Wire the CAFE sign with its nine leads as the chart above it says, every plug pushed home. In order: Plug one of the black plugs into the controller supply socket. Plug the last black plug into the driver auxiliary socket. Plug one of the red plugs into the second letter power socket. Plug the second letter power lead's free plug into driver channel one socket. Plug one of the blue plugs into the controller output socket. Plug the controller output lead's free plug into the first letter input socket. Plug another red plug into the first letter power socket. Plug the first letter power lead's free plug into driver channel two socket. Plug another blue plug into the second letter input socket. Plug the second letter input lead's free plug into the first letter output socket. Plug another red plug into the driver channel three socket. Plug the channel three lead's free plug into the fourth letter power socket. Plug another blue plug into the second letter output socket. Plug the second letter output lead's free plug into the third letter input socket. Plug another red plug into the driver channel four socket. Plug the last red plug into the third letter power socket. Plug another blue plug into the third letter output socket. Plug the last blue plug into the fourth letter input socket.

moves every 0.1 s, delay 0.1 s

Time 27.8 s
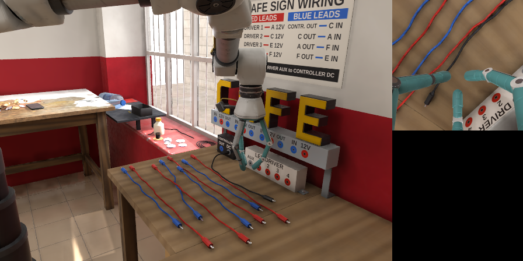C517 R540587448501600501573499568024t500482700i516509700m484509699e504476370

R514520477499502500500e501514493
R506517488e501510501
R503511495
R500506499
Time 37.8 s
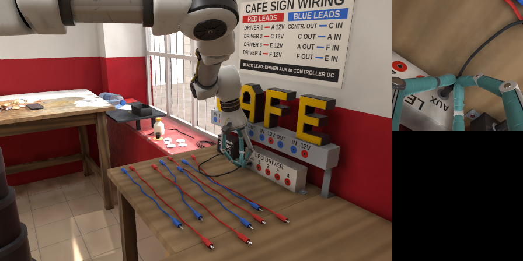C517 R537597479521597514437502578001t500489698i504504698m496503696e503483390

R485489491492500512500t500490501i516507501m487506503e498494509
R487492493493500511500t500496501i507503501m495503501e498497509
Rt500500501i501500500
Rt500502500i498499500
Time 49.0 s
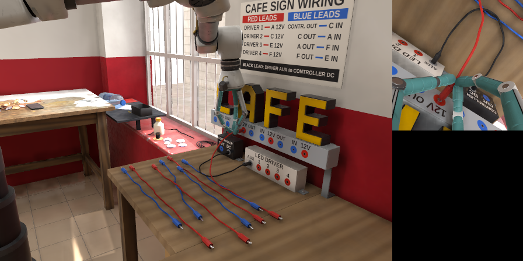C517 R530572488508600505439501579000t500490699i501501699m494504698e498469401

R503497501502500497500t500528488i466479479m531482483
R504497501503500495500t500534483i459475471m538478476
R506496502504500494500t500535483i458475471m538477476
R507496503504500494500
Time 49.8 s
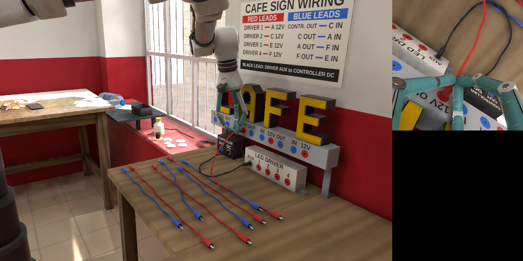C517 R532572489517598510439502579000t500490698i501501699m496503697e499467398

hold
hold
R503496501t500531485i462477474m534480479
R498496498t500516493i482489488m517490491
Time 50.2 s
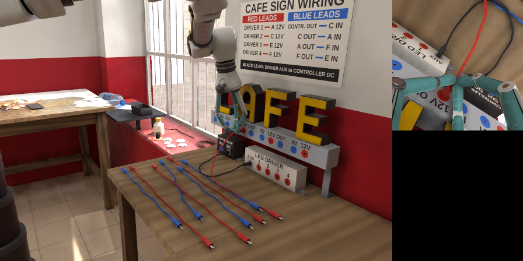C517 R532572489518598511439502579000t500490698i501501699m496503697e499467398

R495495497500500500500t500498499i505502498m497501500
R493494496499500503500t500492501i515508501m489506503
R489491493495501508500t500490502i517508502m489505503
R486490491492500512500i514507502m493504502
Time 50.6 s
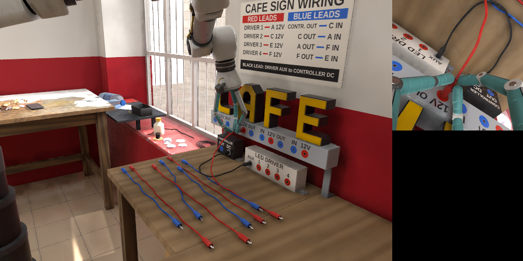C517 R530571488515598510439501579019t500483699i513508699m486508699e499466396

R487491494493500511500t500498500i503502500
Rt500501500i499499500
hold
hold
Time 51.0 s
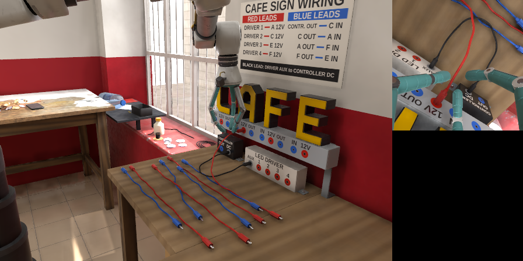C517 R527569486506600504439500579024t500482699i517510700m484509700e499466398

Ri499500500
hold
R496496495
R492491487500501500500e502492488
R492487473500507500500e503485473
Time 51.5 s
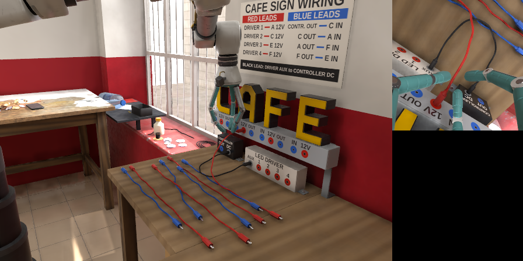C517 R526568484506600504439500579023t500482699i516509700m484509700e499465397

R496486456500516501500e505484458
R503489445500525502500e505485451
R509494441501531502500e505490449
R513499443501535502500e503494453
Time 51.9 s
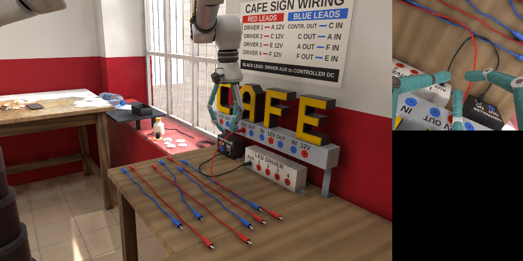C517 R526565469505600504459499591023t500482699i516509700m484509700e500460382

R514503447500537503500e503504454
R516505450500538503500e504514456
R517507452500538503500e503515460
R517510453500538502500
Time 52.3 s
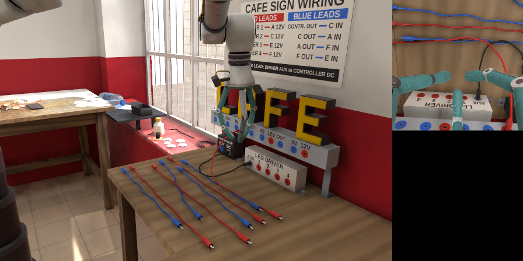C517 R532566451503600503500497600023t500482699i516509700m484509700e501462367

R517513454500538502500e500516464
R517516455499538502500e500522465
R518521455499538502500e500523469
R519526457499537501500e499520474
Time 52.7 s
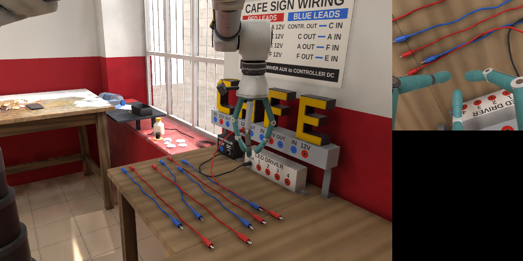C517 R538572436502600501543498590023t500482699i516509700m484509700e501467356

R518533458499536501500e499524477
R516539463499532501500e500530481
R513542470499526501500
R509540479500517500500
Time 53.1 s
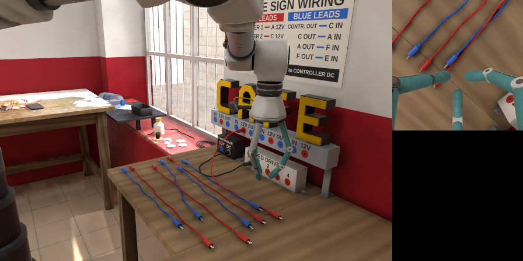C517 R544584423500600500573500568023t500482699i516509700m484509700e501476349

R505535487500509500500
R501525494
R500516498
R499508500500500499500
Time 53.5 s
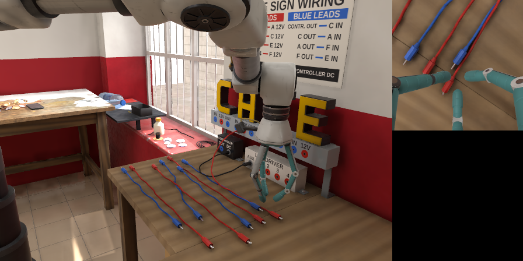C517 R545594420500600500578500562023t500482699i516509700m484509700e501481349

hold
hold
R498499500
hold
hold
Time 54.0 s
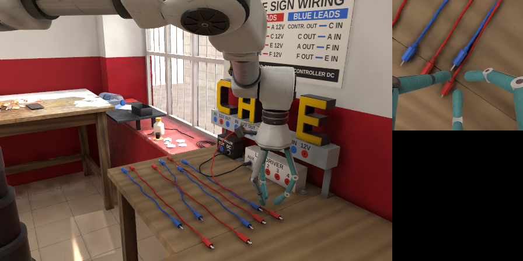C517 R545595420500600500578500562023t500482699i516509700m484509700e501481349

R502506496500501500500
R505512493
R506516493
R503514496
R500510499
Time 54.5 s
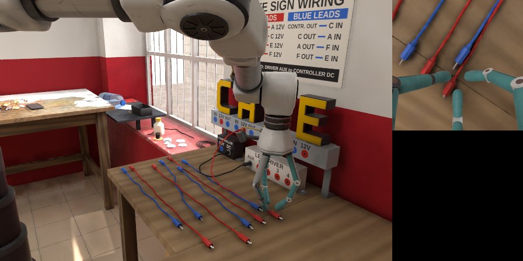C517 R547599418500600500579500561023t500482699i516509700m484509700e502484350

R499507500
hold
hold
R498500500
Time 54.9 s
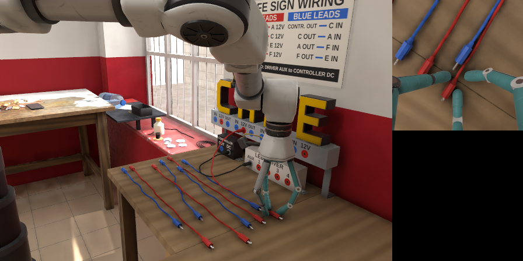C517 R547602418500600500579500561023t500482699i516509699m484509699e502485350

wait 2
Rt500505500i496498500m504498500
hold
Rt500505500i496498500m504498500
Rt500505500i496498500m504498500
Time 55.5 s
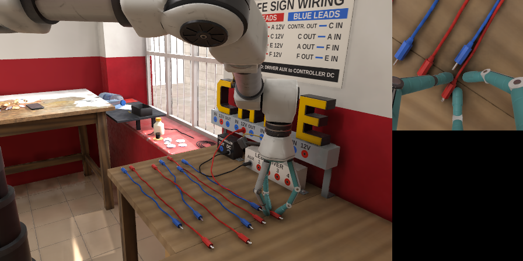C517 R547602418500600500579500561015t500486700i512507699m488507699e502485350

Rt500505500i496498500m504497500
Rt500499500i496498500m500499500
Ri496497500
Ri496497500
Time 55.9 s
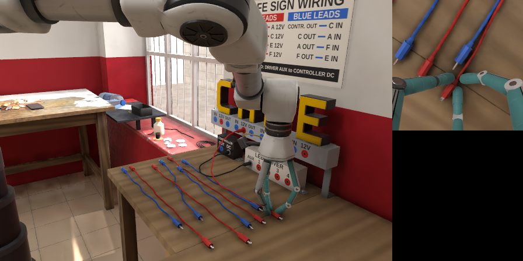C517 R548602418500600500579500561011t500487700i507504699m488507700e502485350

Ri496497500
Ri496497500
Ri495497500
Rt500501500i495497500
